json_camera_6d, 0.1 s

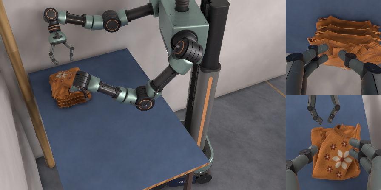R -411 -183 1647, 27 96 11, -91 29 -31, 59, tips 0 -39 145, 12 38 147, -12 38 147. L -324 -32 1632, -23 14 96, -90 34 -26, 18, tips 0 18 146, 12 -17 147, -12 -17 147. Base. Camera 1201, 0 -73 -68
{"right": {"position": [-0.411, -0.183, 1.647], "rotation": [0.327, 0.015, -0.945, -0.907, 0.287, -0.310], "gripper": 0.059, "thumb": [0.000, -0.039, 0.145], "index": [0.012, 0.038, 0.147], "middle": [-0.012, 0.038, 0.147]}, "left": {"position": [-0.324, -0.032, 1.632], "rotation": [0.363, 0.930, -0.054, -0.904, 0.337, -0.262], "gripper": 0.018, "thumb": [0.000, 0.018, 0.146], "index": [0.012, -0.017, 0.147], "middle": [-0.012, -0.017, 0.147]}, "base": [0.000, 0.000, 0.000]}

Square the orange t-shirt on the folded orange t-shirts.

{"right": {"position": [-0.411, -0.183, 1.647], "rotation": [0.327, 0.015, -0.945, -0.907, 0.287, -0.310], "gripper": 0.060, "thumb": [0.000, -0.039, 0.145], "index": [0.012, 0.038, 0.147], "middle": [-0.012, 0.038, 0.147]}, "left": {"position": [-0.327, -0.029, 1.628], "rotation": [0.363, 0.930, -0.049, -0.904, 0.339, -0.260], "gripper": 0.024, "thumb": [0.000, 0.021, 0.146], "index": [0.012, -0.020, 0.147], "middle": [-0.012, -0.020, 0.147]}, "base": [0.000, 0.000, 0.000]}
